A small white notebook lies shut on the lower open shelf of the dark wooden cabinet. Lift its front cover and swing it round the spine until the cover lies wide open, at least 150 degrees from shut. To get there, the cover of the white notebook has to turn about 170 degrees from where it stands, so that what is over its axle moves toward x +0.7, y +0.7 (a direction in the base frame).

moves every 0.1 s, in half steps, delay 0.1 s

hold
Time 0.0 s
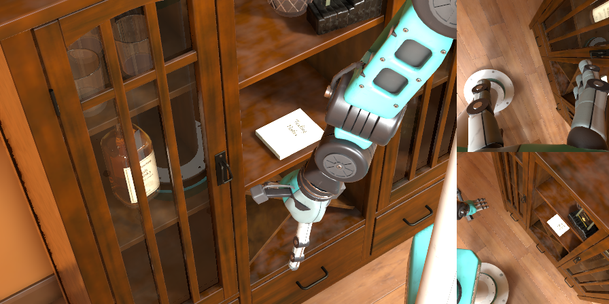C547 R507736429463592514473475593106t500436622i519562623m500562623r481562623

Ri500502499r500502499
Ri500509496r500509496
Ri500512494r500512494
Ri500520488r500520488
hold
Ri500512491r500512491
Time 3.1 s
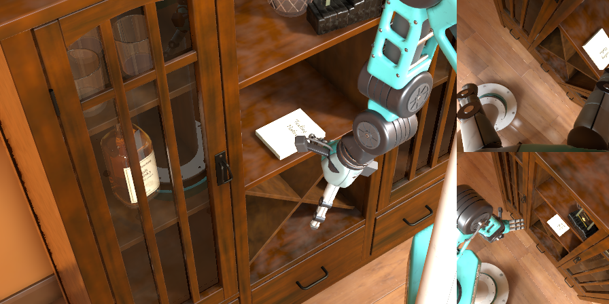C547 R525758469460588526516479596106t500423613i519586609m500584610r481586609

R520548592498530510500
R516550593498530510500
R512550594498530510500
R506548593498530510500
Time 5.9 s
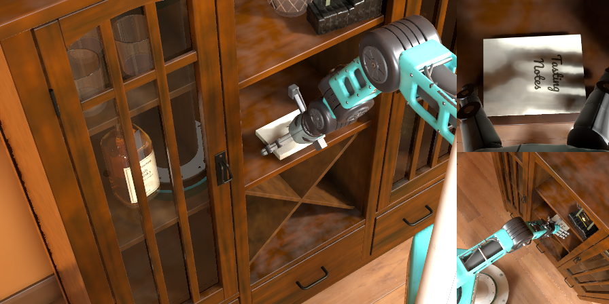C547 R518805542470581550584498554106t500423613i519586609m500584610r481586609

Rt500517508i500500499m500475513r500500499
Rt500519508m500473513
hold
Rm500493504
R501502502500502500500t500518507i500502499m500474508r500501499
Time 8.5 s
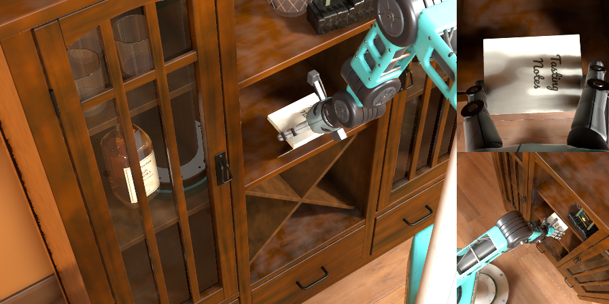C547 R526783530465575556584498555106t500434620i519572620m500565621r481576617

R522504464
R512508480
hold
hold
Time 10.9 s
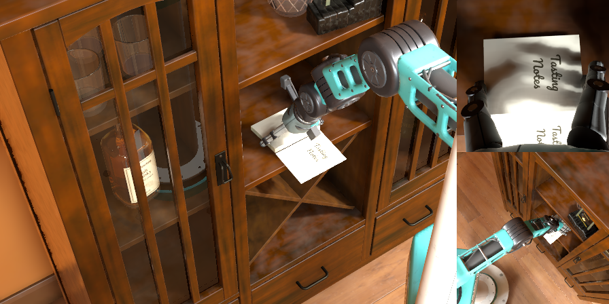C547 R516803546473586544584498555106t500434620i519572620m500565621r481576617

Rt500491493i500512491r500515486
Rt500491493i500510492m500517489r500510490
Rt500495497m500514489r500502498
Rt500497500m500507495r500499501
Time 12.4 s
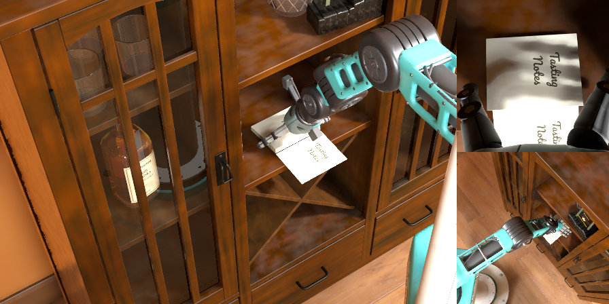C547 R516802545472585546584498555106t500423614i519586609m500584610r481587607

R536444443516500510500
R541450436513500510500
R544460433509500505500
R544466431507500505500
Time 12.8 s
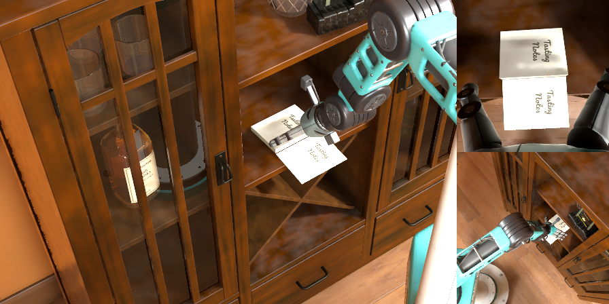C547 R524790533466576555584498555106t500423614i519586609m500585610r481587607

R544472428
R546476429501500502500
R537484441
R528490459
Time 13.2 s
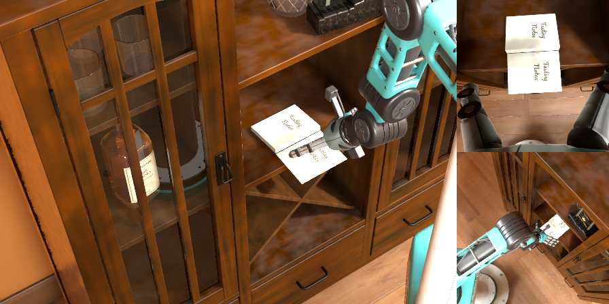C547 R533783519464573558584498554106t500423614i519586609m500585610r481587607

R514496479
R504498492
hold
hold
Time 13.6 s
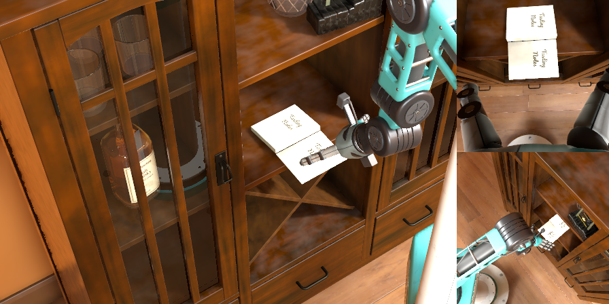C547 R537782513464573558584498554106t500423614i519586609m500585610r481587607

hold
hold
hold
hold
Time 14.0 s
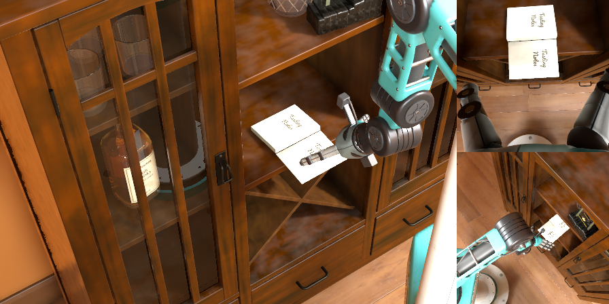C547 R537782513464573558584498555106t500423614i519586609m500585610r481587607

hold
hold
hold
hold
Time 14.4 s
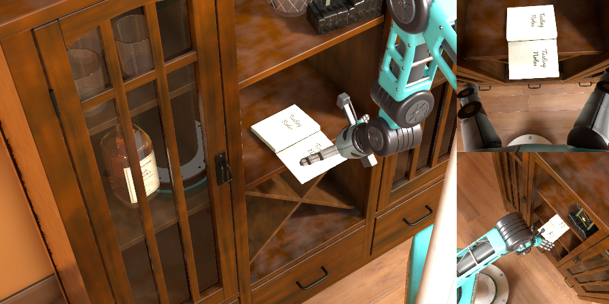C547 R537782513464574558584498555106t500423614i519586609m500585610r481587607

done
